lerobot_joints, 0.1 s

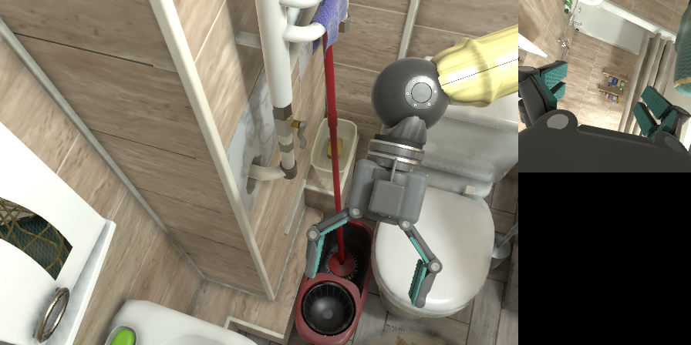R joints 137 17 81 104 14 -58 102, 369 249 1409, -65 61 -46, -67 -74 -4, 112. Torso joints 609. Camera 269 364 2017, 43 -11 -90, -43 -90 -10
{"j1.pos": 136.7, "j2.pos": 17.4, "j3.pos": 80.6, "j4.pos": 104.4, "j5.pos": 14.1, "j6.pos": -57.7, "j7.pos": 101.9, "grip.pos": 100, "t1.pos": 608.6}

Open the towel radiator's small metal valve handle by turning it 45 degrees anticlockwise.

{"j1.pos": 136.9, "j2.pos": 17.6, "j3.pos": 80.2, "j4.pos": 104.6, "j5.pos": 13.6, "j6.pos": -57.8, "j7.pos": 101.6, "grip.pos": 100, "t1.pos": 608.7}
